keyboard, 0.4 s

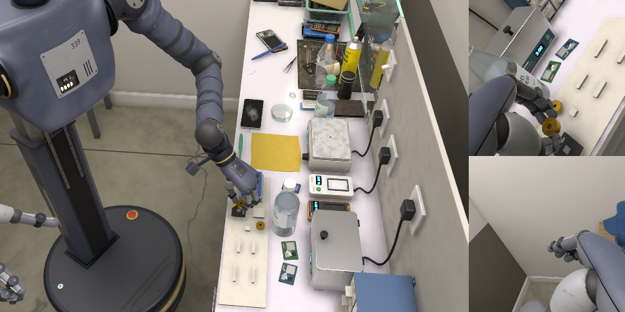R -289 597 350, 83 54 -13, -13 -3 -99, 96, tips 15 -12 123, 21 106 124, 4 106 125, -13 107 122, -28 104 102. L 22 1012 755, 0 100 -1, -84 1 54, 18, tips 15 -31 124, 24 -63 125, 6 -64 125, -10 -42 56, -22 -41 52. Base. Camera 1097, 0 74 68, 100 -1 0

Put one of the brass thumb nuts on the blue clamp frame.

L> d14 w53 q29 x16 thumb 1 -4 -1 index 0 3 -1 middle 0 2 -1 little 0 -1 -1
